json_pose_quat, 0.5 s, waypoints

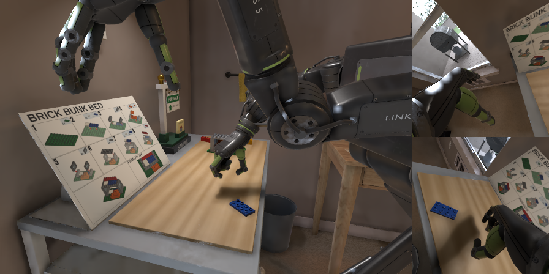R 383 -168 50, 0 1 -100, 96 29 0, 28, tips 17 17 107, 16 76 108, 6 44 74, -10 40 66, -21 39 60. L 582 135 337, 0 0 -100, -100 0 0, 96, tips 15 12 123, 21 -106 124, 4 -106 125, -13 -107 122, -28 -104 102. Base. Camera 510 443 348, -9 -96 -27, -100 9 0
{"right": {"position": [0.383, -0.168, 0.050], "rotation": [0.003, -0.594, -0.804, -0.004], "gripper": 0.028, "thumb": [0.017, 0.017, 0.107], "index": [0.016, 0.076, 0.108], "middle": [0.006, 0.044, 0.074], "ring": [-0.010, 0.040, 0.066], "little": [-0.021, 0.039, 0.060]}, "left": {"position": [0.582, 0.135, 0.337], "rotation": [0.000, 0.707, -0.707, -0.002], "gripper": 0.096, "thumb": [0.015, 0.012, 0.123], "index": [0.021, -0.106, 0.124], "middle": [0.004, -0.106, 0.125], "ring": [-0.013, -0.107, 0.122], "little": [-0.028, -0.104, 0.102]}, "base": [0.000, 0.000, 0.000]}

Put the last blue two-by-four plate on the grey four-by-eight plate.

{"right": {"position": [0.366, -0.070, 0.022], "rotation": [0.005, -0.512, -0.859, -0.003], "thumb": [0.017, 0.018, 0.106]}, "left": {"position": [0.581, 0.135, 0.337], "rotation": [0.000, 0.707, -0.707, -0.001]}, "base": [0.000, 0.000, 0.001]}
